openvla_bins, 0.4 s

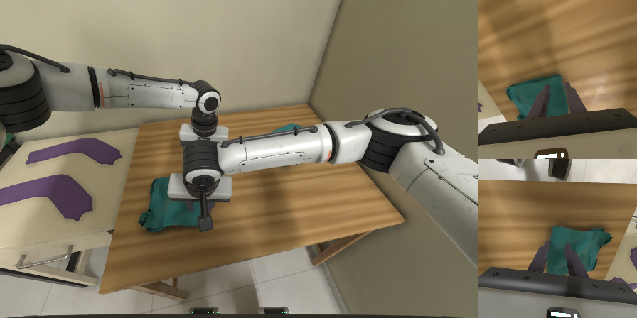R -110 135 509, -19 50 84, -98 -7 -18, 40. L -114 35 600, -13 69 71, 99 7 11, 39. Base. Head 0 49. Camera 541, 0 -66 -75

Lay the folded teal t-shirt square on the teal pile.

133 144 141 125 127 123 79 131 144 141 128 119 129 77 128 128 128 128 128
